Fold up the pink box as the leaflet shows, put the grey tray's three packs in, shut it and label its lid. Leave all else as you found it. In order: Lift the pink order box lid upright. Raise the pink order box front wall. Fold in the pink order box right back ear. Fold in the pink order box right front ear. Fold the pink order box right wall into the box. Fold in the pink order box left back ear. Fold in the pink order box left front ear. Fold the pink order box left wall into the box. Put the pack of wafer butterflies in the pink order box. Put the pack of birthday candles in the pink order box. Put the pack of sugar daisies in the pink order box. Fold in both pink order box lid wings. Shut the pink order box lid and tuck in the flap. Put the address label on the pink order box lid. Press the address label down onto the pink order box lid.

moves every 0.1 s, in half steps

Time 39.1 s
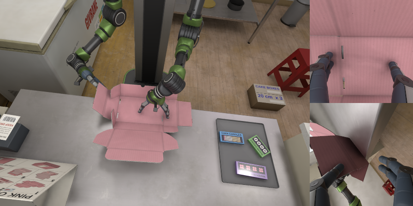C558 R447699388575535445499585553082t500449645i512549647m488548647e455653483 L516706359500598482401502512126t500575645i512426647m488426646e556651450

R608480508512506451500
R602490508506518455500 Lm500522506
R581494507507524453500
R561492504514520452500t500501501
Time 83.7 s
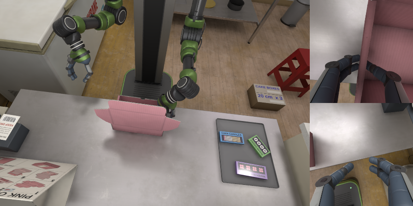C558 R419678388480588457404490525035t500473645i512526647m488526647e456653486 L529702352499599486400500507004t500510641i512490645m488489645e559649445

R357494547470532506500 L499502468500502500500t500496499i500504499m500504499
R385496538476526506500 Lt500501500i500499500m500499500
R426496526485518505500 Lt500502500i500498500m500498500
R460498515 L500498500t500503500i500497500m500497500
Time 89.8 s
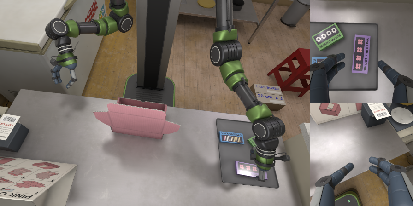C558 R406677378471581450409492540035t500473645i512526647m488526647e465653472 L625688291532595495485500401077t500548645i512454647m488454647e586628394

hold
hold
L504532501
L507564503
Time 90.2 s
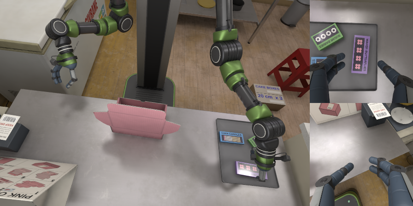C558 R406677378470581450409492540035t500473645i512526647m488526647e465653472 L625688291532595495485500401077t500548645i512454647m488454647e586628394

L507592503
L506596502t500496500i500504500m500504500
L503576503t500495500i500505500m500505500
L500546504t500495500i500505500m500505500
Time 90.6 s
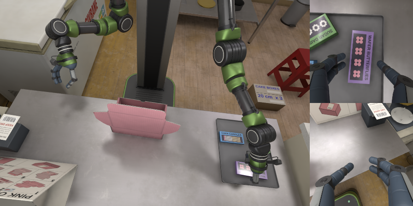C558 R406677378470581450409492540035t500473645i512526647m488526647e465653472 L626702291532595495485500401072t500545645i512456647m488456647e587624390

L500520504t500495500i500505500m500505500
Lt500495500i500505500m500505500
Lt500495500i500505500
Lt500495500i500505500m500505500
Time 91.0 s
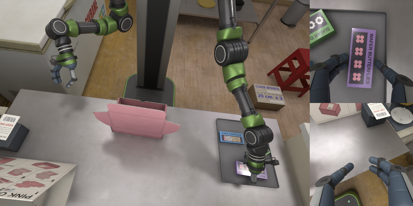C558 R405677378471581450409492540035t500473645i512526647m488526647e465653472 L626705291532595495485500401062t500539645i512462647m488459646e588623389

Lt500495500i500505500m500505500
Lt500495500i500505500
Lt500499500i500501500
Lm500501501
Lt500496499i500504499m500504500
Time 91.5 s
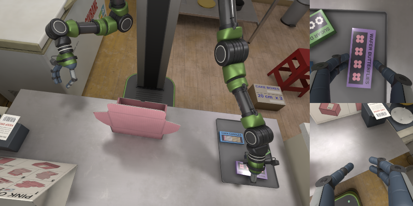C558 R405677378471581450409492540035t500473645i512526647m488526647e465653472 L626705291532595495485500401057t500536646i512464647m488460646e588622389

Lt500491499i500507499m500506500
L499496504t500489498i500509499m500509500
L499484504
L499466504t500490498i500511498m500507499
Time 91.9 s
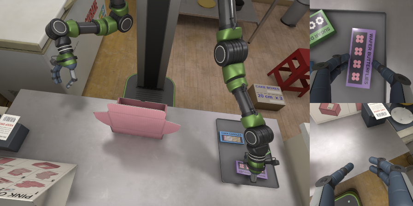C558 R406677378470581450409492540035t500473645i512526647m488526647e465653472 L626704291532595495485500401051t500532645i512467646m488462647e588623389

L499450504i500511498m500507499
L499454504t500491499i500507499m500510499
hold
hold
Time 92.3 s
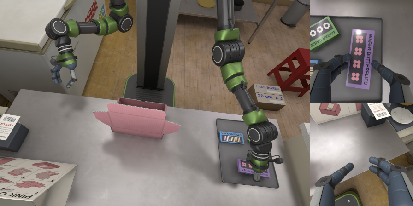C558 R406677378470581450409492540035t500473645i512526647m488526647e465653472 L626698291532595495485500401049t500532645i512469646m488463647e587626392

hold
hold
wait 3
L499496504
L500494504
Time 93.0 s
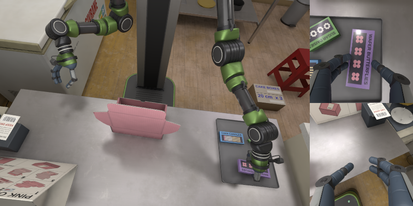C558 R406677378470581450409492540035t500473645i512526647m488526647e465653472 L626698291532595495485500401049t500532645i512469646m488463647e587626392

hold
hold
hold
L457500524498512499500
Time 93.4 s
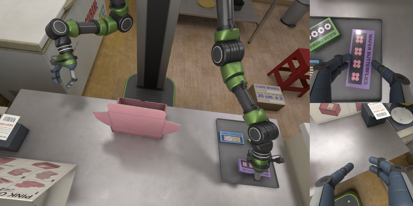C558 R406677378470581450409492540035t500473645i512526647m488526647e465653472 L626697291532595495485500401049t500532645i512469646m488463647e587627393

L414502547496526500500
L380502570492538499500
L367496582487544500500
L364494588484544498500
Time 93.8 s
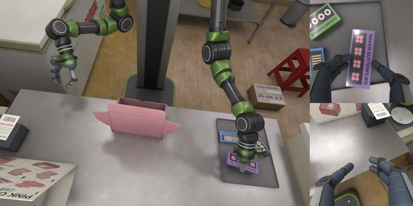C558 R406677378470581450409492540035t500473645i512526647m488526647e465653472 L612698299531594487470497405049t500532645i512469646m488463647e579639407

L364494588479544499500
L364494588479542499500
L366490589479542499500
L369484592485546499500
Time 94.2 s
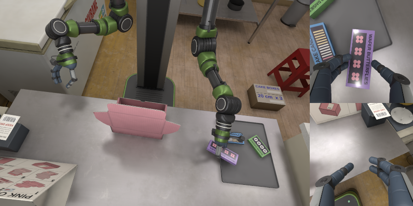C558 R405677378470581450409492540035t500473645i512526647m488526647e465653472 L591697312527591470449488415049t500532645i512469646m488463647e572649429

L375480594494550500500
L379472596506558500500
L381468596515566499500
L382462597520574499500
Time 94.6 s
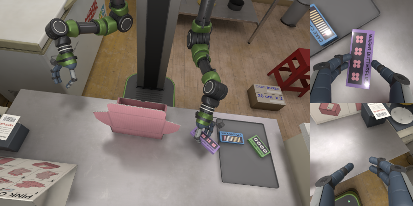C558 R405677378471581450409492540035t500473645i512526647m488526647e465653472 L571693326518591463427488433049t500532645i512469646m488463647e568653444

L384458598522576498500
L385454596520574497500
L385454596518570498500
L380458592511564498500
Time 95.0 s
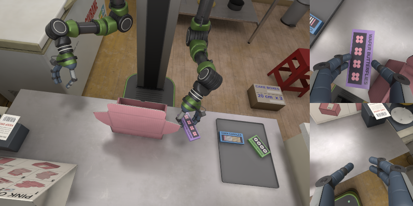C558 R405677378471581450409492540035t500473645i512526647m488526647e465653472 L553687340506594468406494465049t500532645i512469646m488463647e567653449

L375462588508560496500
L366468572500562494500
L361474551497564490500
L370484528496550492500
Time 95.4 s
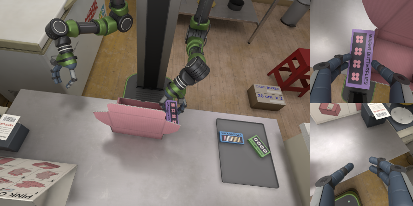C558 R405677378471581450409492540035t500473645i512526647m488526647e465653472 L532681352499595468400498498049t500532645i512469646m488463647e567653451

L385494510
L400502499
L410506496
L414508496
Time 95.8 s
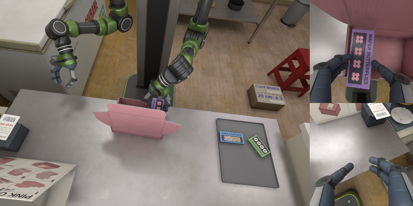C558 R405677378471581450409492540035t500473645i512526647m488526647e465653472 L515681352497595468401501510049t500532645i512469646m488463647e564653446

L418514497
L427526496
L439542496
L455558496
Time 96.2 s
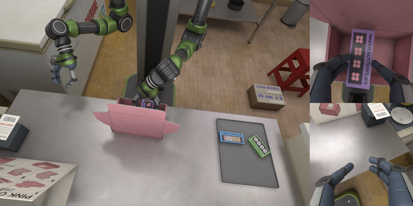C558 R405677378471581450409492540035t500473645i512526647m488526647e465653472 L503685351497595468401501511049t500532645i512469646m488463647e561652442

L468572499
L481580499
L491582501
L497574501
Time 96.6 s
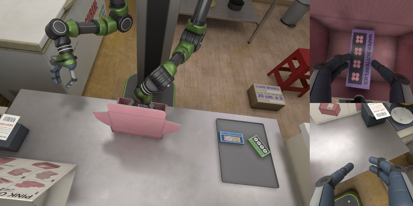C558 R405677378471581450409492540035t500473645i512526647m488526647e465653472 L499696350497595468401500511049t500532645i512469646m488463647e560652442

L499560502
L501538503
hold
hold
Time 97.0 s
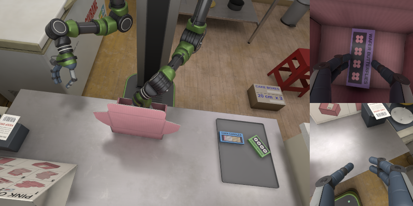C558 R405677378471581450409492540035t500473645i512526647m488526647e465653472 L499704350497595468401500511049t500532645i512469646m488463647e560652442

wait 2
L502502501t500496499i500503500m500505499
Lt500499500i500500501m500499500
Lt500502500i500498500m500498500
Lt500503500i500497500m500497500
Lt500504500i500495500m500497500
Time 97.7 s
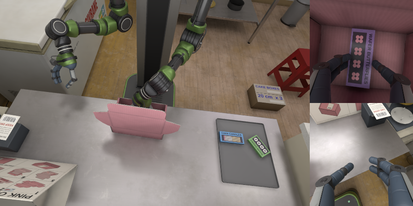C558 R405677378471581450409492540035t500473645i512526647m488526647e465653472 L499704350497594467401500511052t500534645i512468646m488461647e560652442

Lt500509500i500490500m500493500
Li500488501
Li500489501m500496500
Li500494500m500501499
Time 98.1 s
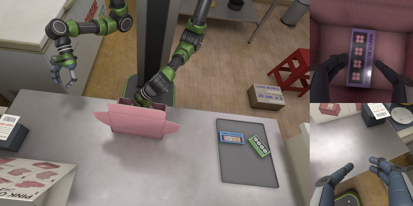C558 R405677378471581450409492540035t500473645i512526647m488526647e465653472 L499704350497595468401500511067t500541645i512459646m488455647e560652442

Li500500499m500504500
L501486503i500502500
L501462503
L501440503m500501500
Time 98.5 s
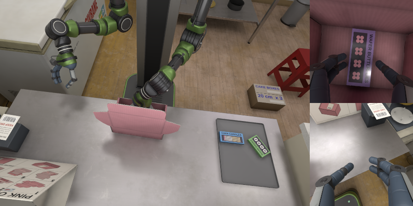C558 R405677378471581450409492540035t500473645i512526647m488526647e465653472 L499703350497595468401500511068t500543645i512457646m488458647e560652442

L499424502i500501500
L499420502
L500418500
L527424495503488499500t500504500i500496500m500496500
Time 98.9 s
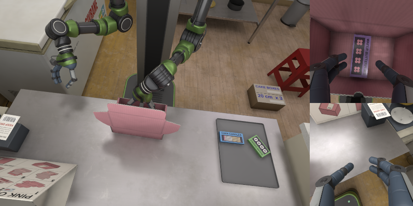C558 R405677378471581450409492540035t500473645i512526647m488526647e465653472 L499691350497595468401500511067t500543645i512458646m488458647e560652441

L572434484506468496500
L619450474510448495500
L649468466510436495500
L663484465510430497500
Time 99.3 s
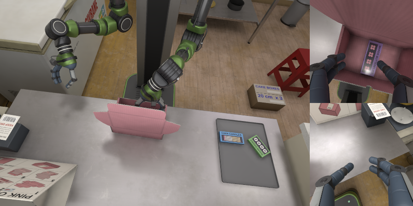C558 R405677378471581450409492540035t500473645i512526647m488526647e465653472 L510683348503596471400501494074t500546645i512455647m488455647e561652441

L667496464509428499500
L668504467508426501500
L670510468506426500500
L670512468506426502500
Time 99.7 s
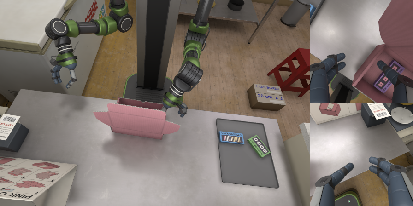C558 R405677378471581450409492540035t500473645i512526647m488526647e465653472 L539683342513597480412503453075t500546645i512454646m488455647e565652442

L670514468504428501500
L672512468503428503500
L672510468501430503500
L671510470501430503500
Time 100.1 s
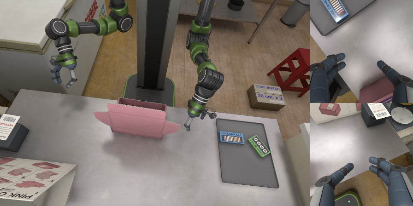C558 R405677378471581450409492540035t500473645i512526647m488526647e465653472 L565685337517598489436503423075t500546645i512454646m488455647e567652441

L671510470499430502500
L671510470499430504500
L673508471497432503500
L658508476497438503500
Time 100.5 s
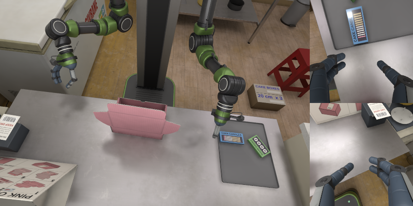C558 R405677378471581450409492540035t500473645i512526647m488526647e465653472 L588686334518598495464502407075t500546645i512454646m488455647e572651435

L636506480497448501500
L597504487497462501500
L558502494
hold
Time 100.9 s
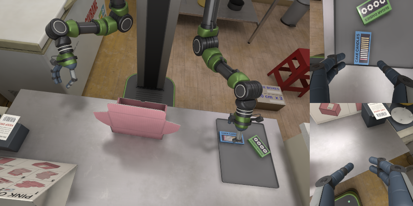C558 R406677378471581450409492540035t500473645i512526647m488526647e465653472 L609687330517599499491500400075t500546645i512454646m488455647e576649430

hold
hold
hold
L502532501
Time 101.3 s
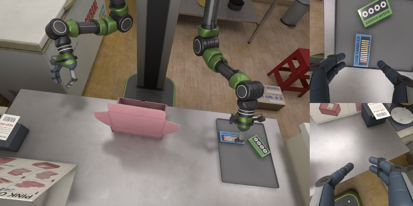C558 R405677378471581450409492540035t500473645i512526647m488526647e465653472 L610688330517598499493500400075t500546645i512454646m488455647e576649430

L506564500
L506592500
L506598500t500495500i500504500m500504500
L504576501i500505500m500505500
